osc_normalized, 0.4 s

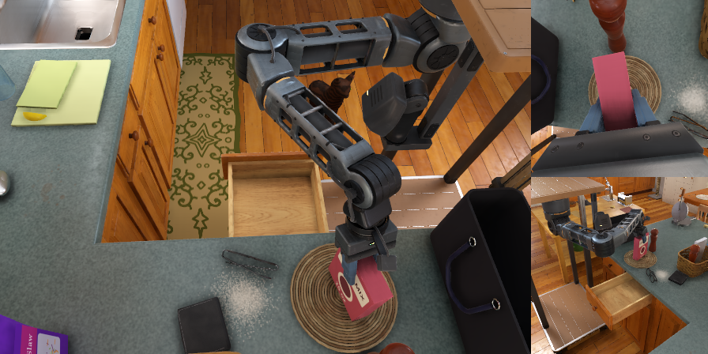R 526 477 1074, -10 36 -93, 96 27 0, 43. Camera 745 677 1765, -6 -52 -85, -100 6 3

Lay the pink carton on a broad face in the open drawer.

[0.106, -0.274, 0.220, 0.078, 0.141, -0.241, 0.28]
